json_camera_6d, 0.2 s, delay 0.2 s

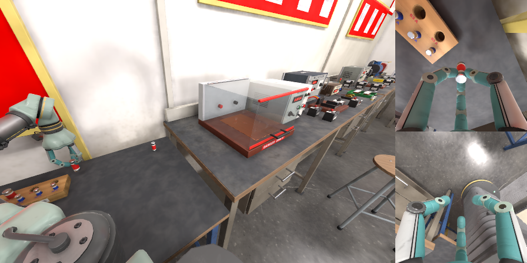R 416 260 245, 1 87 50, -67 38 -64, 50, tips 0 -33 146, 29 16 147, -28 17 147. L -525 125 575, 0 86 50, -41 -46 79, 15, tips 0 16 146, 14 -7 146, -14 -8 146. Base. Head 40 30. Camera 1306, 0 -86 -50
{"right": {"position": [0.416, 0.260, 0.245], "rotation": [0.746, 0.330, -0.579, -0.666, 0.378, -0.643], "gripper": 0.050, "thumb": [0.000, -0.033, 0.146], "index": [0.029, 0.016, 0.147], "middle": [-0.028, 0.017, 0.147]}, "left": {"position": [-0.525, 0.125, 0.575], "rotation": [-0.912, 0.207, -0.354, -0.410, -0.458, 0.789], "gripper": 0.015, "thumb": [0.000, 0.016, 0.146], "index": [0.014, -0.007, 0.146], "middle": [-0.014, -0.008, 0.146]}, "base": [0.000, 0.000, 0.000], "head": [0.697, 0.524]}

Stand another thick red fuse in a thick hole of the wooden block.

{"right": {"position": [0.416, 0.260, 0.245], "rotation": [0.746, 0.330, -0.578, -0.666, 0.378, -0.643], "gripper": 0.050, "thumb": [0.000, -0.033, 0.146], "index": [0.028, 0.016, 0.146], "middle": [-0.029, 0.017, 0.146]}, "left": {"position": [-0.593, 0.149, 0.540], "rotation": [-0.912, 0.205, -0.355, -0.410, -0.459, 0.789], "gripper": 0.001, "thumb": [0.000, -0.005, 0.134], "index": [-0.014, 0.007, 0.126], "middle": [0.014, 0.008, 0.126]}, "base": [0.000, 0.000, 0.000], "head": [0.696, 0.524]}
